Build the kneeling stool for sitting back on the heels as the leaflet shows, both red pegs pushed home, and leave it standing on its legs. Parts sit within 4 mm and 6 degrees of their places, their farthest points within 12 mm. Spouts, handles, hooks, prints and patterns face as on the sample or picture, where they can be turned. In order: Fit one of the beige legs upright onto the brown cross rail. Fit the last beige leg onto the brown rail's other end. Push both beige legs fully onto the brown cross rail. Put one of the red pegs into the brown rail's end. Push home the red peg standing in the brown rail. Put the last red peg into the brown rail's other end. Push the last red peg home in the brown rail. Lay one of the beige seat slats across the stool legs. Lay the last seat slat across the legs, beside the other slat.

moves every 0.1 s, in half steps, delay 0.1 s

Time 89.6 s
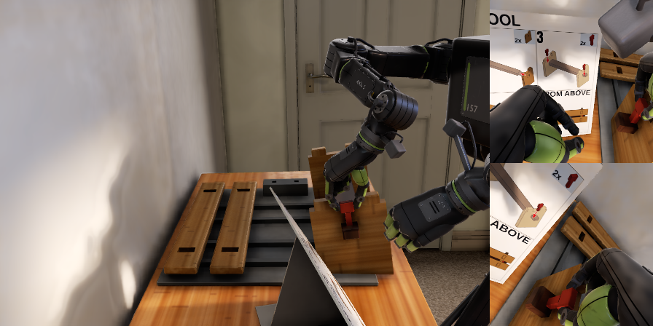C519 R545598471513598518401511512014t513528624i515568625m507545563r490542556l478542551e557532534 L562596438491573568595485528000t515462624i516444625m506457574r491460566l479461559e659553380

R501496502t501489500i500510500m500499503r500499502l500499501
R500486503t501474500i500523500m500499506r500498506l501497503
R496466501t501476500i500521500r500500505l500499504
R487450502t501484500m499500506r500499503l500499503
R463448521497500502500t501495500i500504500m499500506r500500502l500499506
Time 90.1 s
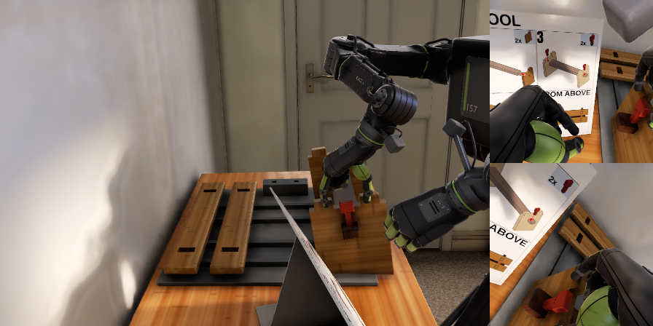C519 R543592470513598518401511512050t515502624i515591625m507544569r490541561l478540554e557529535 L562596438491573568595486528000t515462624i516444625m506457574r491460566l479461559e659553380

R438456544496500505500r500500502 L499498506
R420480566495500506500r500500502 L492494516493506500500
R409504582494498505500m500500501r500500502l501500501e478500584 L483490528486512498500
R404522585494498505500r500500502e482508586 L475486539480518497500
R404530583493498508500r500500502e486518578 L469484546475520497500
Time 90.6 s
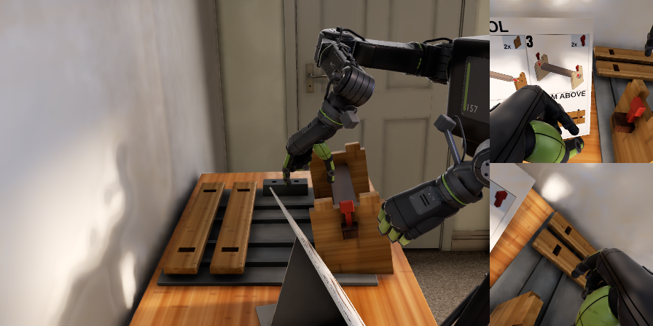C519 R519590491507599513401506511052t515501624i515592626m506544574r490540564l479539559e553528555 L558594444499580560597487519000t515462624i516444625m506457574r491460566l479461559e651555381

R408540577493500508500r500500502e490528566 L469484549472522499500
R408546575493500508500e493534560 L470482550472522499500
R410550573493498508500e497536555 L470482550473522498500
R410552573493498508500e498534544 L470482550473524498500
R407552573493500508500 L470484550473524498500
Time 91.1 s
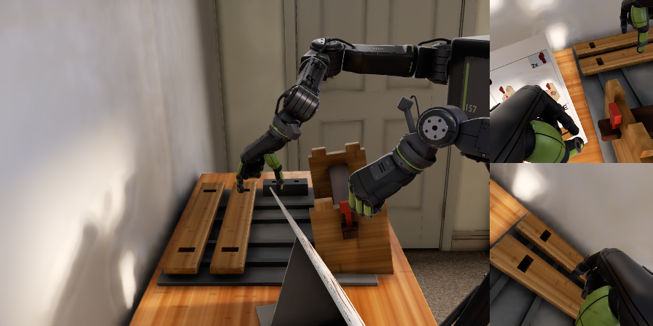C519 R496602509502600508400501510052t515501624i515592626m506544574r490540566l479539559e551536571 L550591455510592538599488503000t515462624i516444625m506457574r491460566l479461559e628553387

R407552573493500508500 L470484550473522498500
R409554572495498506500 L475490549476520498500
R409552572493498508500 L479492546482516499500
R414550568493500508500 L491500537489508498500
R418546564493500508500 L499506531494504499500
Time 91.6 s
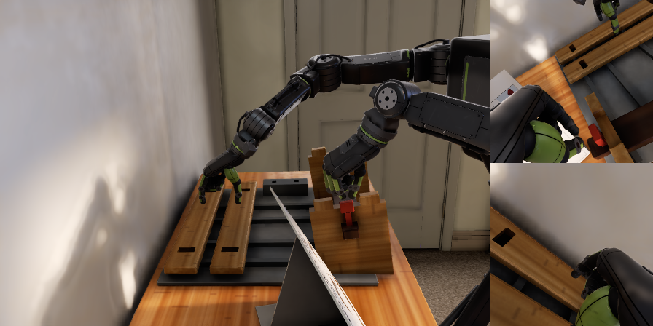C519 R468619532495600502400495509052t515501624i515592626m506544574r490540566l479539559e552548576 L544590468516597517598486489000t515462624i516444625m506457574r491460566l479461559e611549397

R435536550495500506500 L502508526498502501500
R454526532496500505500 L505508519
R478512514 L506504511
hold
L503498500
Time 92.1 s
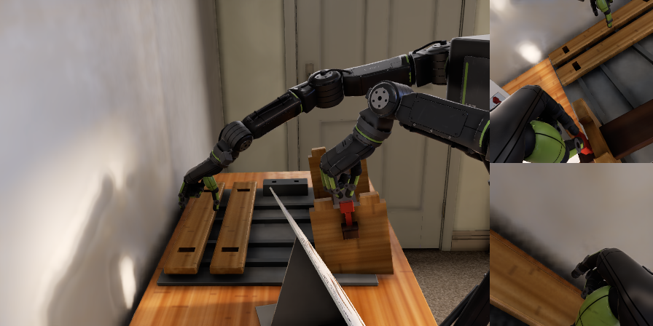C519 R459624539493600500401493508052t515501624i515592626m506544574r490540566l479539559e552556571 L545591471516597516598486488000t515462624i516444625m506457574r491460566l479461559e609550400

hold
hold
hold
R505496496 L503498498
R506496495
R506496495 L503498498
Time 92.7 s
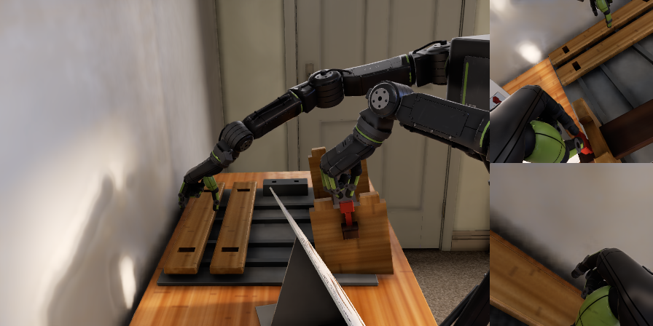C519 R459624538493600500401493509052t515501624i515592626m506544574r490540566l479539559e552555571 L545591471516597517598486488000t515462624i516444625m506457574r491460566l479461559e609550400

hold
R504496499
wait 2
Rt500499500i500502500m500500504
Rt500495500i502506500m500501519r500496509l500500502
Rt500490499i504511499m498520540r499505534l501500523
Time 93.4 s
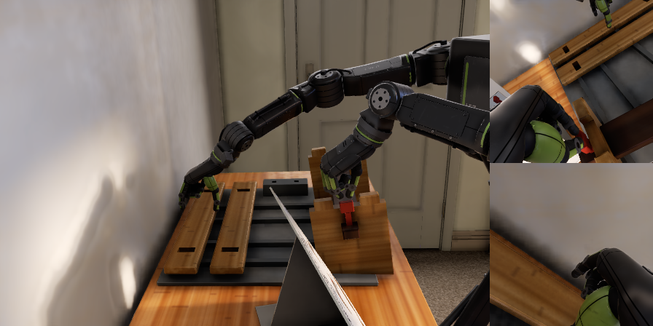C519 R459624537493600500401493509054t515500624i515595626m506543580r490539568l479539560e552555571 L545591471516597517598486488000t515462624i516444625m506457574r491460566l479461559e609550399

Rt500489499i505511499m498553546r496541554l497520545
Rt500491499i504507499m499553531r498566544l491554543
Rm500538510r498560520l491564519
Ri501501500m500520500r499528502l496545498
Rr500511498
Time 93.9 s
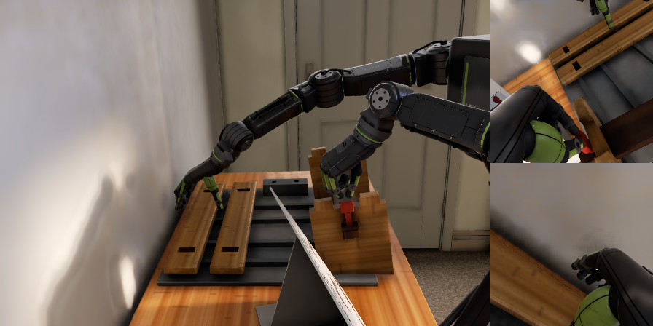C519 R459624538493600500401493509096t515488623i521605624m504601626r487603623l471598605e552555571 L545591471516597517598486488000t515462624i516444625m506457574r491460566l479461559e609550399

Rl501506497
Rt500504501i500497501m500498500r500501499l501501500
R503498500t500507502i500495501m500495500r500496500l501498501 L505504496
R503500500t500507501i500495501 L506510495
R504502502i500498500m500496500r500495500l500497502 L508512497
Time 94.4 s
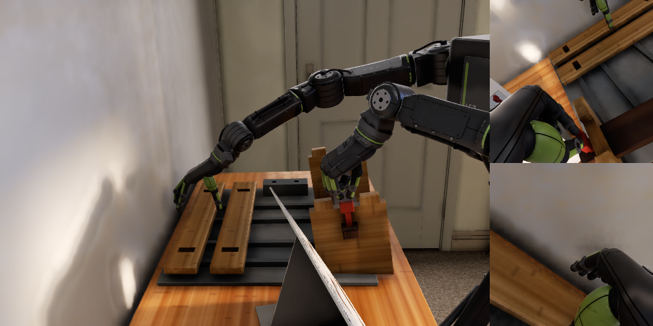C519 R459624538493600500401493509091t515494625i521597627m504602626r488602622l473600605e552556571 L545593470516597517598486488000t515462624i516444625m506457574r491460566l479461559e610551399

R504504502i500502499m500496500 L509510498
R502506503501500502500i500504498m500497500 L509512498
R503506500 L508516501499500498500t500499500i500502500
R501506502 L508522501t500494498i501506498m500500499r499500499l500500499
R501504502i501506498 L511526502t501488496i502511496m500500497r500500497l501500497
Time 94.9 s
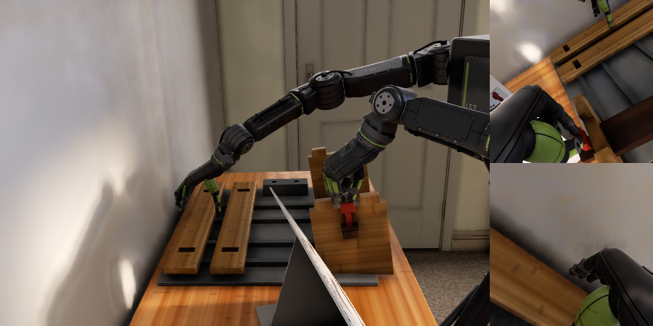C519 R459626538492600501401492509086t515495624i520595627m504598626r488599622l472599605e553557570 L546593470515597517598487488000t515460623i517447624m506457574r490460565l478461559e610551399

R501512502 L513528500
R500522500 L513530500m500500497r500500497
R500528500 L513530500t501489496i501510496m500500497r500500497l501499498
R500530497 Lm500500497l501499498
R500520500 Li502509497m500500497r500500497l500500498
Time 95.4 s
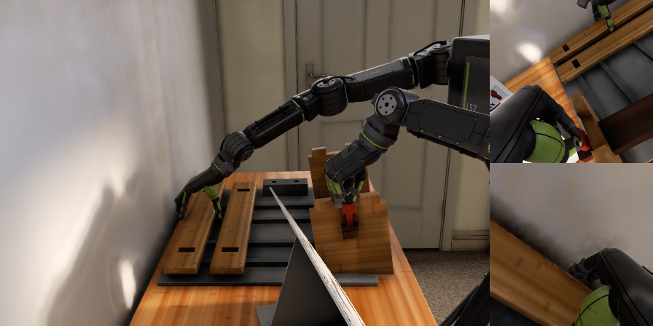C519 R459632538492600501401492509087t515495624i521597627m504598626r488599622l472599605e553562565 L546594470514598517599488488000t515459623i517450623m506456569r490460561l479460555e611552398

Lt501489496i501507497m500500497r500500497l500500498
Lt501490497m500500497l500500498
L508528501t501491497i501505498m500500497r500499498l500499498
Lm500500497
Lm500499498r499499499l500499499
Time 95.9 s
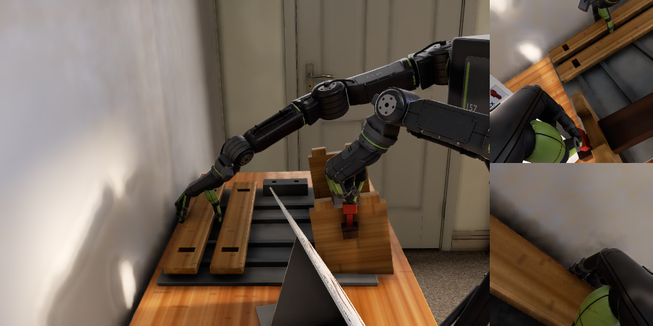C519 R459633538492600501401492508087t515495624i521597627m504598626r488599622l472599605e554563564 L547594470515597517599487488000t515460623i517450623m506456564r491459558l479460552e611552398

Lm500499498r499499499l500499499
R498500501 Lt501491497
hold
Lr500499499
hold
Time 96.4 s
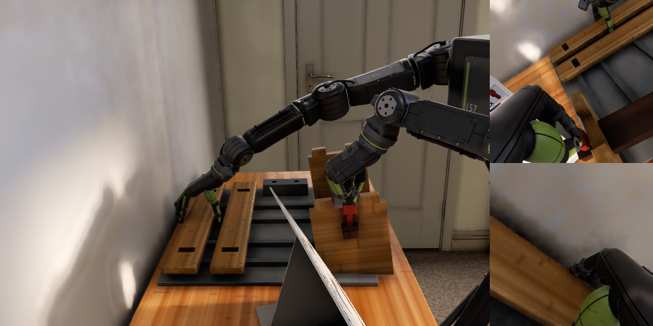C519 R458634539492600501401492509087t515495624i521597627m504598626r488599622l472599605e554563563 L547594470515597517598487488000t515459623i518450623m506455563r490458556l478459551e611552398

Lr500498499
hold
L507526502
L505528504
L505528504
L505530504
L506530505
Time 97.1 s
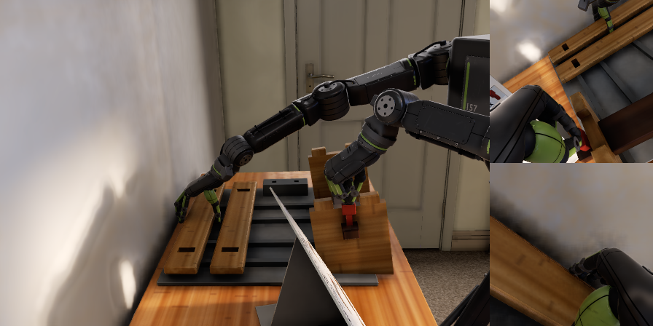C519 R458634539492600501401492509087t515495624i521597627m504598626r488599622l472599605e554563563 L546595470515598517598487488000t515459623i518449624m506455563r490457556l478459551e610552399

L506530505
Li501507497
Lt502491498i501508497
Lt502491497i501509496
Lt502491497
Lt502493498i501508497
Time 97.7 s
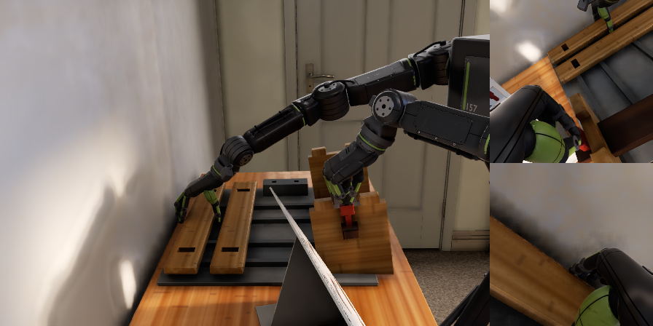C519 R458634539492600501401492509087t515495624i521597627m504598626r488599622l472599605e554563563 L546595471515598517598487488000t514457622i517448624m506455563r490457556l478459551e610552399

L510530503
L511532502t502493498
L512534503
L512534503t502494498i501507497
Lt502495499
